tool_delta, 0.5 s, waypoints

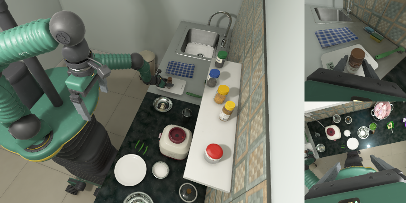R -185 492 382, 0 100 0, -30 0 -95, 110. L 143 1150 1095, 70 57 42, 52 0 -86, 54. Camera 1221, 0 79 62, 100 0 0

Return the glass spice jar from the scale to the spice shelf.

R500500500500500500500 L501502500500500500460
